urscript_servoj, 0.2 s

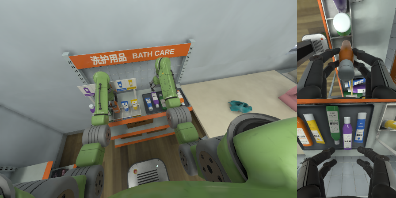R joints 1 11 61 42 135 128 43, 632 -203 191, 21 0 -98, -1 100 0, 55, tips 18 -36 147, 18 36 147, -18 36 147, -18 -36 147. L joints -5 12 51 49 58 -146 -125, 579 157 148, 0 1 -100, 99 -14 0, 27, tips 19 20 146, 18 -22 146, -18 -21 146, -18 21 146. Torso joints 807. Base. Camera 107 -16 782, 58 -13 -80, -21 -98 0
servoj([0.0133, 0.1894, 1.0666, 0.7354, 2.3552, 2.2271, 0.7577]) # right
rq_move(143) # right
set_thumb([0.018, -0.036, 0.147]) # right
set_index([0.018, 0.036, 0.147]) # right
set_middle([-0.018, 0.036, 0.147]) # right
set_ring([-0.018, -0.036, 0.147]) # right
servoj([-0.0850, 0.2084, 0.8875, 0.8579, 1.0166, -2.5489, -2.1757]) # left
rq_move(201) # left
set_thumb([0.019, 0.020, 0.146]) # left
set_index([0.018, -0.022, 0.146]) # left
set_middle([-0.018, -0.021, 0.146]) # left
set_ring([-0.018, 0.021, 0.146]) # left
set_torso([0.807])
set_base([0.000, 0.000, 0.0000])

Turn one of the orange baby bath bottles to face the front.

servoj([-0.0848, 0.2103, 0.8900, 0.8540, 1.0192, -2.5516, -2.1728]) # left
rq_move(231) # left
set_thumb([0.019, 0.004, 0.139]) # left
set_index([0.018, 0.003, 0.136]) # left
set_middle([-0.018, 0.003, 0.137]) # left
set_ring([-0.018, -0.003, 0.136]) # left
set_base([0.000, 0.000, 0.0001])
